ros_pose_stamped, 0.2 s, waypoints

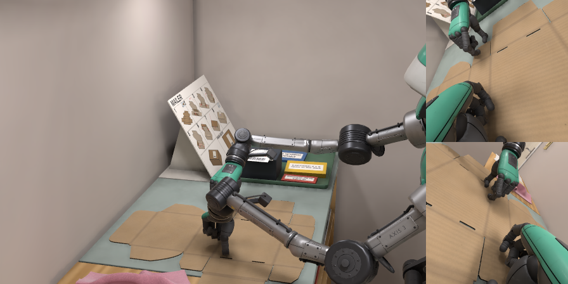R 654 -160 3, 4 19 -98, 17 97 20, 29, tips 16 16 107, 16 76 108, 6 43 74, -10 40 66, -21 39 60. L 606 58 -2, 2 1 -100, -34 94 0, 26, tips 16 -18 106, 16 -74 107, 6 -44 74, -10 -40 66, -22 -39 59. Base. Camera 239 1416 736, 27 -91 -31, -96 -28 -1
right_pose: {position: {x: 0.6536, y: -0.1599, z: 0.0030}, orientation: {x: 0.086, y: 0.991, z: 0.099, w: 0.012}}
right_gripper: {position: 0.0289}
right_thumb: {thumb_x: 0.0159, thumb_y: 0.0158, thumb_z: 0.1074}
right_index: {index_x: 0.0162, index_y: 0.0758, index_z: 0.1077}
right_middle: {middle_x: 0.0060, middle_y: 0.0435, middle_z: 0.0745}
right_ring: {ring_x: -0.0100, ring_y: 0.0402, ring_z: 0.0659}
right_little: {little_x: -0.0214, little_y: 0.0390, little_z: 0.0597}
left_pose: {position: {x: 0.6062, y: 0.0578, z: -0.0016}, orientation: {x: -0.174, y: 0.985, z: 0.001, w: 0.008}}
left_gripper: {position: 0.0265}
left_thumb: {thumb_x: 0.0158, thumb_y: -0.0177, thumb_z: 0.1064}
left_index: {index_x: 0.0164, index_y: -0.0745, index_z: 0.1068}
left_middle: {middle_x: 0.0062, middle_y: -0.0438, middle_z: 0.0743}
left_ring: {ring_x: -0.0097, ring_y: -0.0403, ring_z: 0.0660}
left_little: {little_x: -0.0217, little_y: -0.0393, little_z: 0.0595}
base: {forward: 0.0000, left: 0.0000, turn_left: 0.000}

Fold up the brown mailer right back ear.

right_pose: {position: {x: 0.6553, y: -0.1537, z: 0.0027}, orientation: {x: 0.086, y: 0.991, z: 0.102, w: 0.009}}
right_gripper: {position: 0.0268}
right_thumb: {thumb_x: 0.0165, thumb_y: 0.0177, thumb_z: 0.1072}
right_index: {index_x: 0.0162, index_y: 0.0760, index_z: 0.1077}
right_middle: {middle_x: 0.0060, middle_y: 0.0433, middle_z: 0.0749}
right_ring: {ring_x: -0.0100, ring_y: 0.0402, ring_z: 0.0658}
right_little: {little_x: -0.0210, little_y: 0.0389, little_z: 0.0605}
left_pose: {position: {x: 0.6054, y: 0.0584, z: -0.0202}, orientation: {x: -0.174, y: 0.985, z: 0.003, w: -0.001}}
left_gripper: {position: 0.0307}
left_thumb: {thumb_x: 0.0171, thumb_y: -0.0164, thumb_z: 0.1070}
left_index: {index_x: 0.0154, index_y: -0.0787, index_z: 0.1103}
left_middle: {middle_x: 0.0062, middle_y: -0.0439, middle_z: 0.0739}
left_little: {little_x: -0.0216, little_y: -0.0393, little_z: 0.0596}
